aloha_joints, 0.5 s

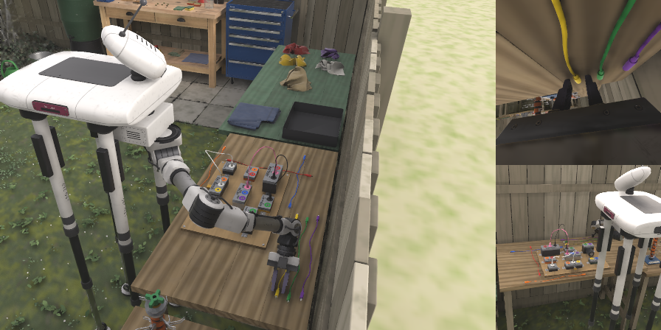R joints 48 93 -119 94 61 -95 142, 755 -203 820, 2 -70 -71, 100 2 1, 26. Torso joints 669. Base. Camera 868 -1113 1984, -21 79 -57, 96 29 4
[0.831, 1.632, -2.078, 1.648, 1.067, -1.652, 2.471, 0.24, 0.669, 0.000, 0.000, 0.000]

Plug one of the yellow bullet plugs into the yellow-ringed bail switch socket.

[0.828, 1.625, -2.083, 1.644, 1.060, -1.649, 2.470, 0.02, 0.669, 0.000, 0.000, 0.000]
